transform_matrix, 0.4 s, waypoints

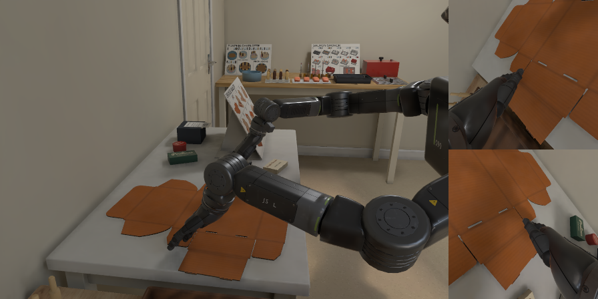R 584 -244 829, -26 -6 -96, 94 23 -26, 28, tips 56 104 75, 26 141 101, 5 154 102, -17 145 98, -40 123 85. L 633 221 830, -23 11 -97, -87 42 26, 28, tips 56 -104 75, 26 -141 101, 5 -153 102, -18 -145 97, -40 -123 85. Base. Camera 500 881 1330, 15 -93 -35, -99 -15 -1
right matrix: -0.241 0.936 -0.256 0.584 0.971 0.232 -0.062 -0.244 0.002 -0.263 -0.965 0.829; gripper: 0.028; thumb: 0.056 0.104 0.075; index: 0.026 0.141 0.101; middle: 0.005 0.154 0.102; ring: -0.017 0.145 0.098; little: -0.040 0.123 0.085
left matrix: -0.439 -0.867 -0.234 0.633 -0.898 0.424 0.115 0.221 0.000 0.261 -0.965 0.830; gripper: 0.028; thumb: 0.056 -0.104 0.075; index: 0.026 -0.141 0.101; middle: 0.005 -0.153 0.102; ring: -0.018 -0.145 0.097; little: -0.040 -0.123 0.085
base: 0.000 0.000 0.000

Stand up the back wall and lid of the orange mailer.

right matrix: -0.240 0.936 -0.256 0.585 0.971 0.232 -0.062 -0.242 0.001 -0.264 -0.965 0.821; index: 0.026 0.144 0.097; middle: 0.005 0.153 0.102; ring: -0.017 0.145 0.097
left matrix: -0.439 -0.868 -0.234 0.634 -0.899 0.424 0.114 0.221 0.000 0.260 -0.966 0.822; gripper: 0.029; index: 0.026 -0.144 0.097
